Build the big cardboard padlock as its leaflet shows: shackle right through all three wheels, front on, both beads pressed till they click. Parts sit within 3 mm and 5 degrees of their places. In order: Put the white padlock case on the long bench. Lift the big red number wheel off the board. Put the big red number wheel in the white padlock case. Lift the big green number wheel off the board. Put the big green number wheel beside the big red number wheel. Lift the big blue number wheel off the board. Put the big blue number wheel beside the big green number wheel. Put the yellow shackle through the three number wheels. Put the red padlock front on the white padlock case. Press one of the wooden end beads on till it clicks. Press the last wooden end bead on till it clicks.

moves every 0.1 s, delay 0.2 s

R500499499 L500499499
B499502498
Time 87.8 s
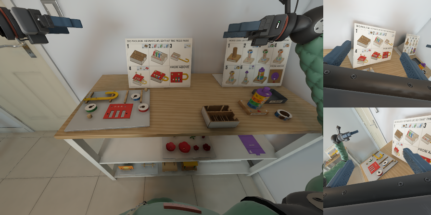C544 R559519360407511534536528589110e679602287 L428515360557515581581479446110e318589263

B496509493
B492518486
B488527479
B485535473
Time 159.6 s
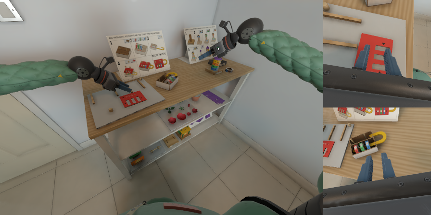C544 R558556405439563548562500578020e681563300 L460585370562569537551500414032e320543280

L500499499500500500540
L500498499500500500540
L499498499500500500540
L499499499500500500540
L500499499500500500530
hold
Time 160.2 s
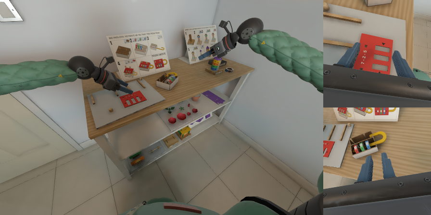C544 R558556405439563548562500578020e681563300 L460585370562569537551500414081e320543280

hold
hold
L500501499501500500500
L502506499502500500500
L505514498503500501500
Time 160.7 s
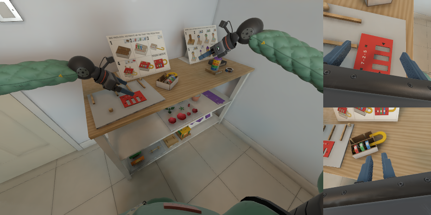C544 R558556405439563548562500578020e681563300 L460585370562569537551500414110e320543280

L507520498504499502500
L507522499504499503500
L506521499503500502500e506505512
L503517498502500501500
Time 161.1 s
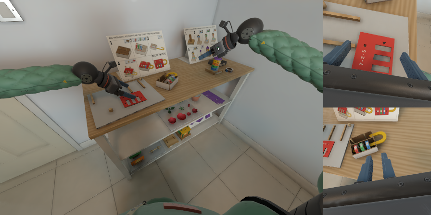C544 R558556405439563548562500578020e681563300 L462590370561568540551504414110e321545281

L500511499
L498506500500500500500
L498502502499500499500
L498500502498500499500
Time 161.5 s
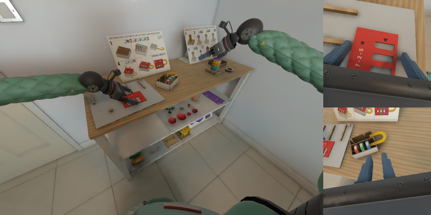C544 R558556405439563548562500578020e681563300 L463598370560568542551508415110e322547284

L499500501498500499500
L499500500498500499500
L499500499498500499500
L499500499498500499500
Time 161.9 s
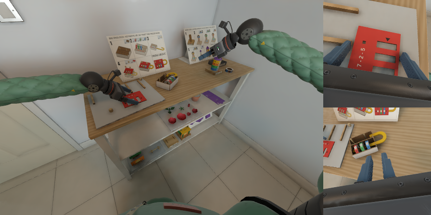C544 R558556405439563548562500578020e681563300 L463599371560569541551506414110e322548284

L499500499498500498500
L500500500498500498500
L500500500498500499500
hold
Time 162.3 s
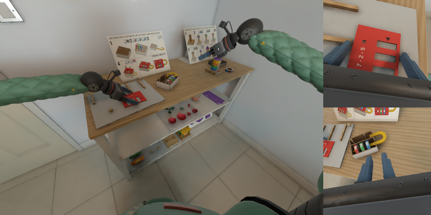C544 R558556405439563548562500578020e681563300 L463600371562569538551502414110e322548284

hold
hold
hold
L499499499500500500492
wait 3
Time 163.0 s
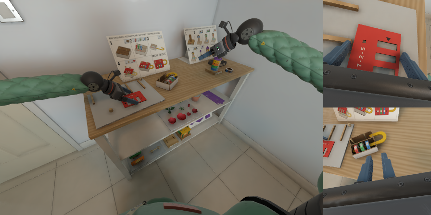C544 R558556405439563548562500578020e681563300 L463600371562569537551500414110e322548284

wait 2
L500498498500500500494
hold
L500497499
L500492499
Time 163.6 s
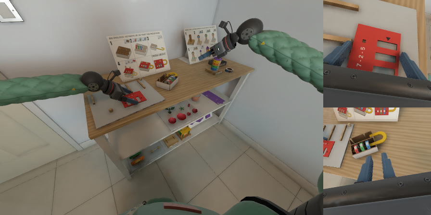C544 R558556405439563548562500578020e681563300 L463600371562569537551500414107e322548284

L500484499
L500471500e502488502
L504462503500499500500e505484507
L515458512500496500500e512480520
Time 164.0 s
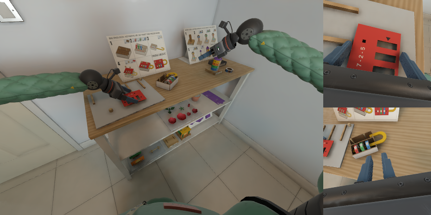C544 R558556405439563548562500578020e681563300 L463598371562569537551500414107e322547284

L527464522501492500500
L539475533501489500500
L546484539500487500500
L549488541500486500500e549483560
